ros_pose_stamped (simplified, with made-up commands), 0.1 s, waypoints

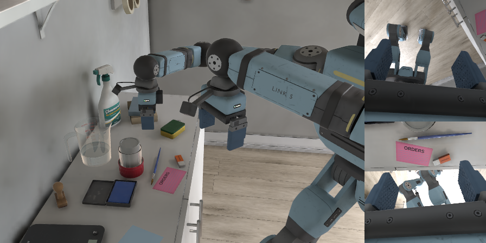R 572 -469 1068, 0 0 -100, -50 -87 0, 94. L 585 -74 1226, 0 0 -100, 0 -100 0, 94. Camera 1014 464 1650, -45 -74 -50, -85 52 0
right_pose: {position: {x: 0.5725, y: -0.4693, z: 1.0677}, orientation: {x: -0.966, y: 0.258, z: 0.000, w: 0.000}}
right_gripper: {position: 0.0940}
left_pose: {position: {x: 0.5851, y: -0.0745, z: 1.2263}, orientation: {x: -1.000, y: -0.001, z: 0.000, w: 0.000}}
left_gripper: {position: 0.0940}

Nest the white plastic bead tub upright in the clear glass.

finished: true
